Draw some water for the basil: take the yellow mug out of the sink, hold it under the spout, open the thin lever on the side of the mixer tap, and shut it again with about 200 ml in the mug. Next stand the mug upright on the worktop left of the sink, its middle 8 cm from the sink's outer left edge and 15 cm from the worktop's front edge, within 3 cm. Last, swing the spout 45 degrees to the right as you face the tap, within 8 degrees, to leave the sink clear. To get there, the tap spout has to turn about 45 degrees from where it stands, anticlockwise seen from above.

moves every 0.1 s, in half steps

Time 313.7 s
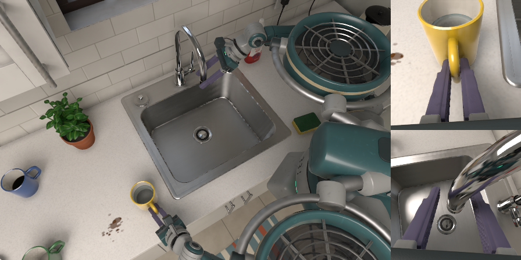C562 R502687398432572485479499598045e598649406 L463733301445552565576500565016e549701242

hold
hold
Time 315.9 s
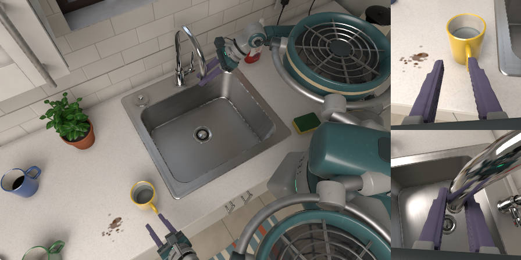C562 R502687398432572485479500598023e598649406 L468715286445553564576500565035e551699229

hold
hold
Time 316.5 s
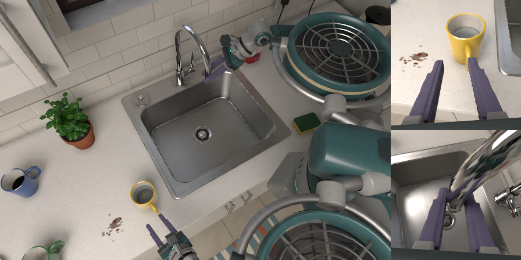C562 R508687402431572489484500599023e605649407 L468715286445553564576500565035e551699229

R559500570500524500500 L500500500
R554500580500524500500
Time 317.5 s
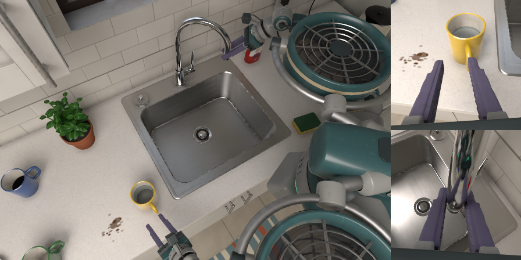C562 R524687428431572506509500600023e618651406 L468715286445553564576500565035e551699229

hold
R500500502500502500500
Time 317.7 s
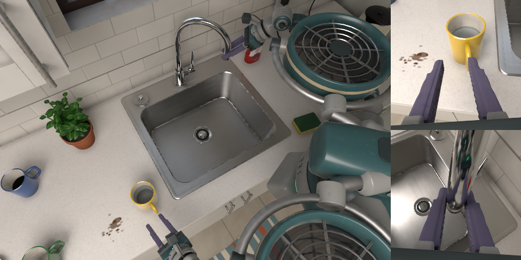C562 R524687428431572506509500600023e618651406 L468715286445553564576500565035e551699229

hold
hold
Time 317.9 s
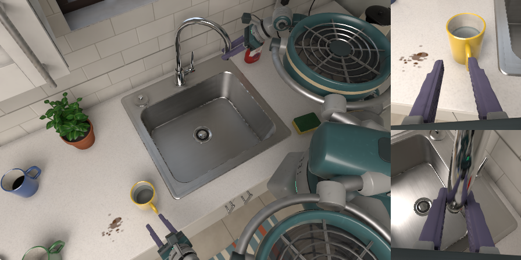C562 R524687428431572506509500600023e618651406 L468715286445553564576500565035e551699229

R500500502500502500513
hold
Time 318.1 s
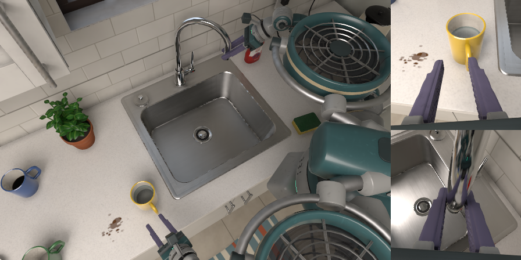C562 R524687428431572506509500600023e618651406 L468715286445553564576500565035e551699229

hold
hold
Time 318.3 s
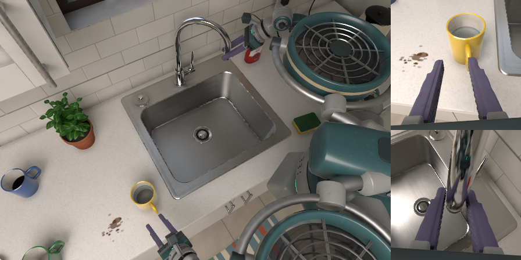C562 R524687429431572507509500600032e618651406 L468715286445553564576500565035e551699229

hold
R498500498
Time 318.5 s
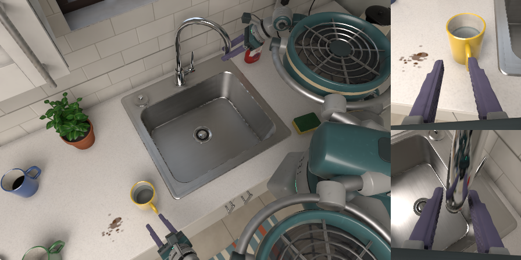C562 R524687429431572507510500600036e618651406 L468715286445553564576500565035e551699229

R508498497500500500508
R524494496
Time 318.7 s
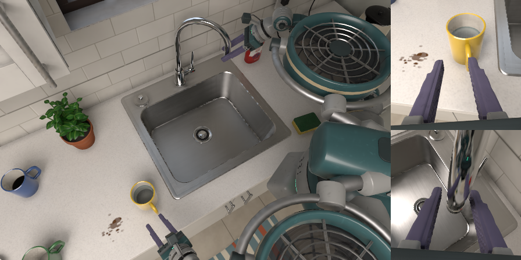C562 R525687428431572507510500600044e618651406 L468715286445553564576500565035e551699229

R549490497500500500503
R569484495
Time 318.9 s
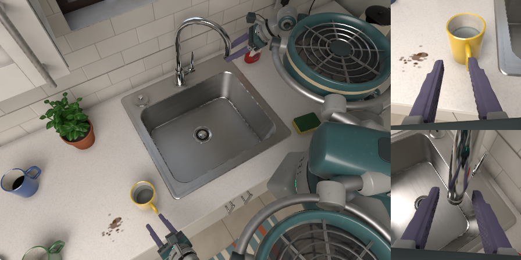C562 R529686428431572507510500600047e623651405 L468715286445553564576500565035e551699229

R571484493e560512478
R557488494e546512478
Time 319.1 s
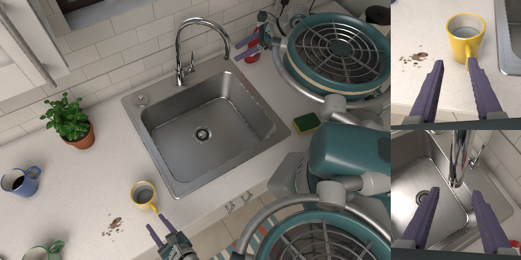C562 R537684427430571507510500599047e629652402 L468715286445553564576500565035e551699229

R537494496e527512487
Re511504495
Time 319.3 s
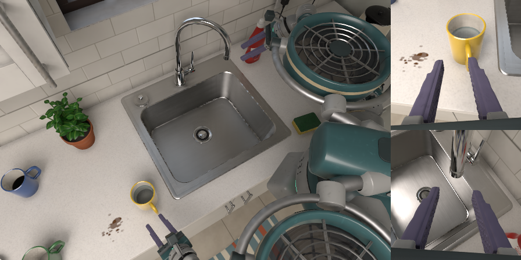C562 R541683427430571507510500600047e633653401 L468715286445553564576500565035e551699229

hold
hold
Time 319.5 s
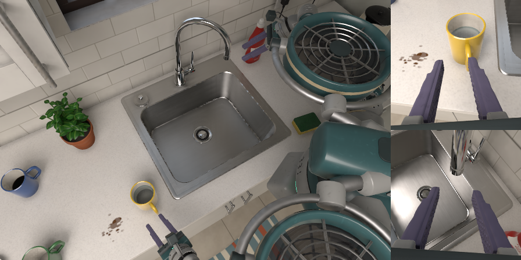C562 R542683427431572507510500600047e633653401 L468715286445553564576500565035e551699229

hold
R500500500
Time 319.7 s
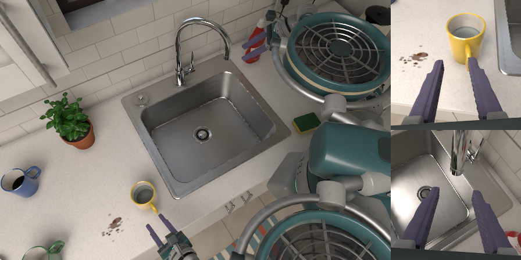C562 R542683427431572507510500600047e633653401 L468715286445553564576500565035e551699229

hold
hold
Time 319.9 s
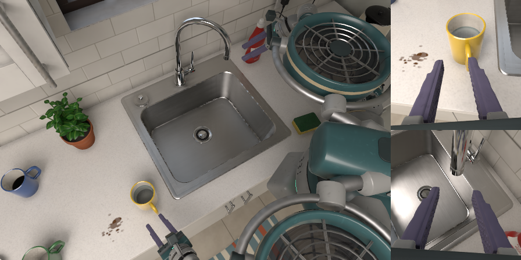C562 R542683427431572507510500600047e633653401 L468715286445553564576500565035e551699229

hold
hold
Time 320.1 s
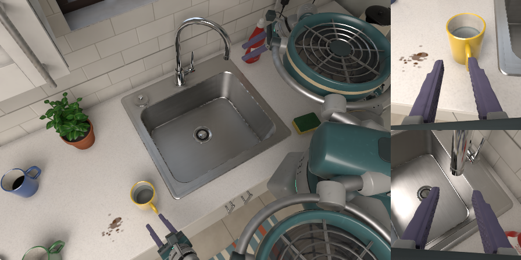C562 R542683427431572507510500600047e633653401 L468715286445553564576500565035e551699229

hold
hold
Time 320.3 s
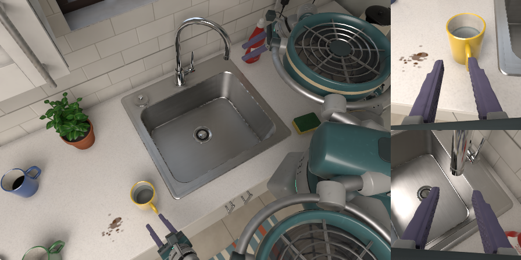C562 R542683427431572507510500600047e633653401 L468715286445553564576500565035e551699229

hold
hold
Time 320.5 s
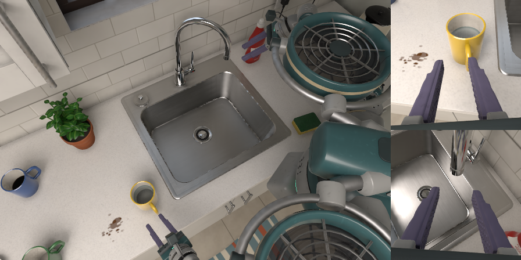C562 R542683427431572507510500600047e633653401 L468715286445553564576500565035e551699229

hold
hold
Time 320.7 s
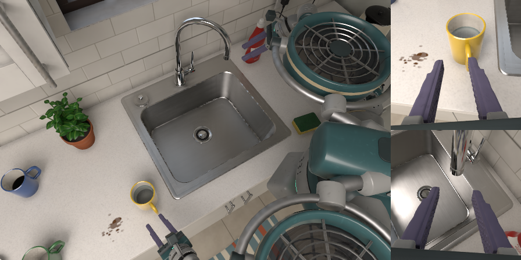C562 R542683427431572507510500600047e633653401 L468715286445553564576500565035e551699229

done
